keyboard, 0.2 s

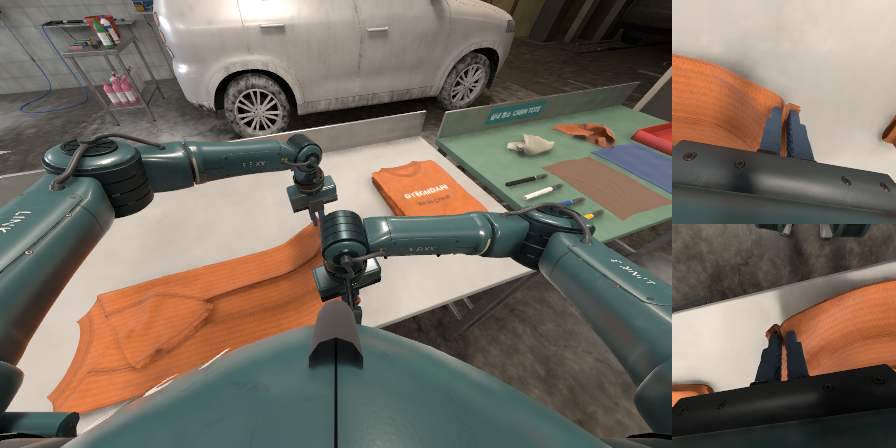R 28 461 213, 9 100 4, -94 10 -31, 8. L -48 463 432, 9 100 3, 95 -9 31, 8. Base. Head 0 48. Camera 1392, 0 74 67, 100 0 0

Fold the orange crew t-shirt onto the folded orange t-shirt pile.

R> a12 r19 s4 l1 x1 L> a13 r19 s4 i1 l1 x1
